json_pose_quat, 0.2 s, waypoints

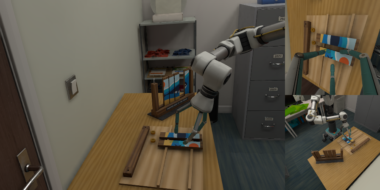R 549 -244 59, 41 -8 -91, -75 53 -39, 59, tips 0 -36 200, 31 18 200, -31 18 199. Base. Camera 679 574 595, 3 -92 -38, -100 0 -8
{"arm": {"position": [0.549, -0.244, 0.059], "rotation": [0.164, -0.463, 0.860, -0.136], "gripper": 0.059, "thumb": [0.000, -0.036, 0.200], "index": [0.031, 0.018, 0.200], "middle": [-0.031, 0.018, 0.199]}, "base": [0.000, 0.000, 0.000]}

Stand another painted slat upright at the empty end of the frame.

{"arm": {"position": [0.519, -0.233, 0.060], "rotation": [0.145, -0.552, 0.807, -0.153], "thumb": [0.000, -0.035, 0.200], "index": [0.031, 0.019, 0.200]}}
